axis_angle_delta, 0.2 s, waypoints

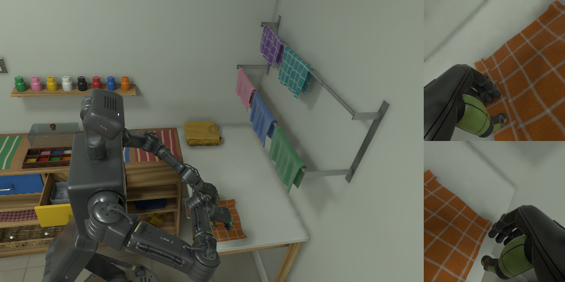R 485 -59 273, 9 0 -100, 100 3 9, 30, tips 15 24 124, 21 70 125, 4 69 125, -13 70 122, -28 72 109. L 488 132 189, 3 -1 -100, -100 6 -3, 25, tips 15 -27 124, 21 -67 125, 4 -66 125, -13 -67 122, -28 -69 109. Base. Camera 131 -857 1383, 25 76 -60, 96 -25 10

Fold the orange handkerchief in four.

right position: 0.0 0.0 0.0; gripper: 3.0; thumb: 0.0 0.0 0.0; index: 0.0 0.0 0.0; middle: 0.0 0.0 0.0; ring: 0.0 0.0 0.0; little: 0.0 -0.1 0.0
left position: 0.0 0.0 -0.1; gripper: 2.5; thumb: 0.0 0.0 0.0; index: 0.0 0.0 0.0; middle: 0.0 -0.1 0.1; ring: 0.0 0.0 0.0; little: 0.0 0.0 0.0
